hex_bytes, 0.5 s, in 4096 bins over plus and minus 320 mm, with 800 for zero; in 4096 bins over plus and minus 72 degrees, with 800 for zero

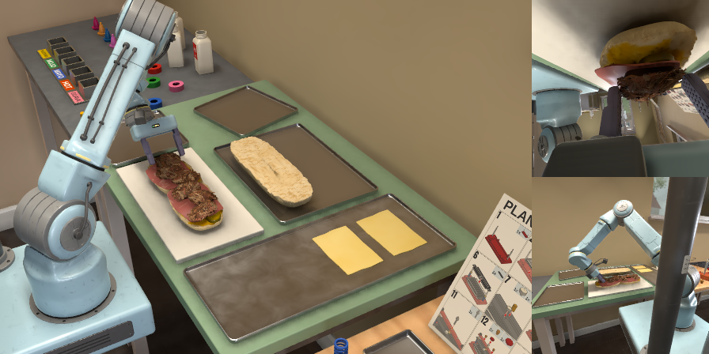R -296 842 1387, 30 77 -56, 88 0 47, 63. Base. Camera 1787, -2 55 84, 100 4 0

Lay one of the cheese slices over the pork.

5C390990F7FE8E2814711800800800
